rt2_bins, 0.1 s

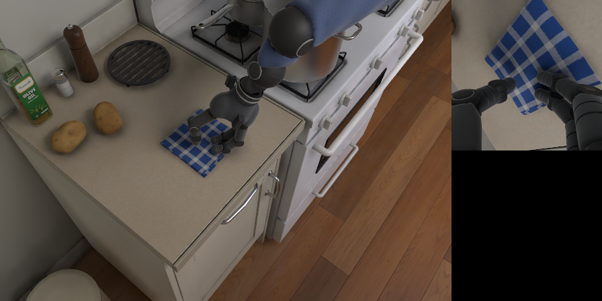R 898 48 942, 34 33 -88, -61 -63 -48, 30, tips 0 -28 176, 15 24 177, -15 24 177. Camera 498 475 1768, 35 -44 -83, -78 -63 0

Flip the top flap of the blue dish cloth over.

0 120 129 128 128 128 128 200 128 128 128 128 128 128 128 128 128
